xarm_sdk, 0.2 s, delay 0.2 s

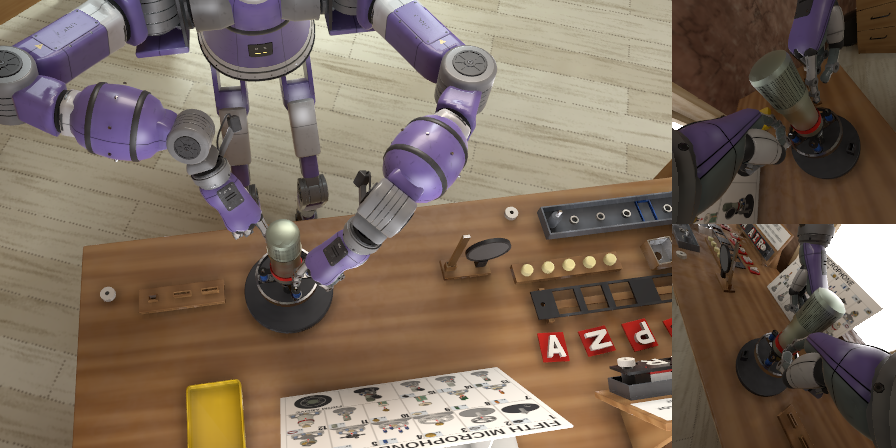R 460 -77 159, -9 -6 -99, 85 52 -11, 0, tips 33 78 95, 29 110 121, 5 40 64, -10 38 59. L 582 65 160, -3 11 -99, -27 96 11, 0, tips 33 -78 94, 29 -110 121, 5 -41 64, -10 -37 59. Base. Camera 988 -22 1147, -45 10 -89, 17 99 3
right.set_servo_cartesian([460.1, -77.4, 159.4, -173.8, -0.1, 121.6])
right.set_gripper_position(0)
right.move_thumb(33.1, 77.8, 94.6)
right.move_index(28.8, 110.0, 121.4)
right.move_middle(5.2, 40.5, 64.1)
right.move_ring(-10.4, 37.7, 59.3)
left.set_servo_cartesian([582.1, 64.7, 159.7, 173.5, 0.1, -164.1])
left.set_gripper_position(0)
left.move_thumb(32.9, -78.0, 94.5)
left.move_index(29.0, -109.9, 121.1)
left.move_middle(5.0, -40.6, 63.9)
left.move_ring(-9.6, -37.4, 59.2)
base.move(0.0, 0.0, 0.0)

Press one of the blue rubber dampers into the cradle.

right.set_servo_cartesian([482.0, -90.2, 145.8, -173.9, -0.2, 109.4])
right.move_thumb(33.2, 77.8, 94.8)
right.move_index(28.7, 109.9, 121.4)
right.move_middle(5.2, 40.1, 64.1)
right.move_ring(-10.4, 37.1, 60.0)
left.set_servo_cartesian([558.0, 65.8, 168.9, 174.2, 0.0, -131.6])
left.move_thumb(33.1, -77.6, 95.2)
left.move_index(29.1, -109.7, 121.2)
left.move_middle(5.0, -40.6, 63.8)
left.move_ring(-9.4, -37.5, 59.7)
base.move(0.2, 0.0, 0.0)
